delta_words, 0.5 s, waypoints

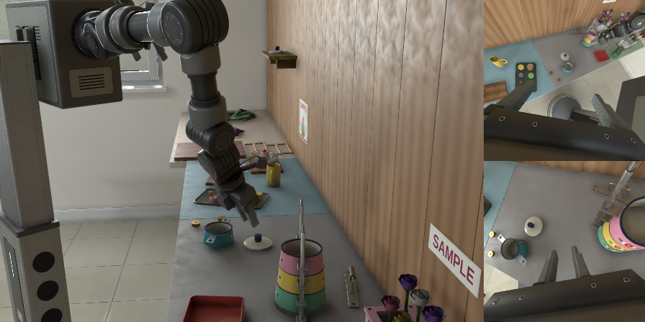R 11 489 1142, 32 88 35, 59 11 -80, 26. L -293 127 1619, 48 78 -40, -56 -8 -83, 110. Base. Camera 659, 0 28 96, 100 2 0

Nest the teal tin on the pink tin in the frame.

R left 73 down 61 away 187 tipaway 1 cw 10 tipright 1 L right 0 B500500500
